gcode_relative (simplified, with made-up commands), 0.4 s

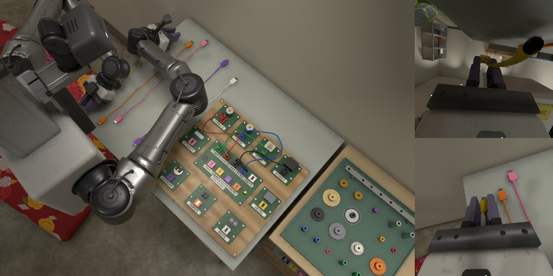R 566 201 57, 86 -1 -51, -2 -100 -1, 17. L 149 172 52, -86 1 -50, -1 -100 -1, 17. Base. Camera 106 -503 1185, 24 25 -94, 75 -66 1

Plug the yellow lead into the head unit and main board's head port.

T1 G91 G1 X-18.9 Y-79.0 Z52.3 A1.2 B10.1 C-9.5 S0.0
T2 G91 G1 X25.2 Y-50.4 Z44.9 A0.6 B-9.8 C-10.9 S0.0
